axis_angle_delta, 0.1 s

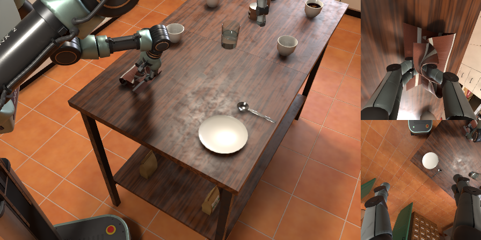R 623 -15 591, 0 0 -100, 0 100 0, 126, tips 0 -75 146, 12 74 147, -12 74 147. L 420 427 38, -28 28 -92, -65 65 39, 0, tips 0 9 146, 12 -4 147, -12 -5 147. Camera 357 -608 951, 13 64 -76, 98 -21 -1

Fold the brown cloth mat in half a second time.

right position: 0.0 0.0 0.0; rotation: -0.92 -0.39 0.04 0.1
left position: -0.2 0.0 -0.1; rotation: -0.93 0.30 0.21 0.2; thumb: 0.0 -1.9 -1.0; index: 0.0 1.4 -0.7; middle: 0.0 1.4 -0.7
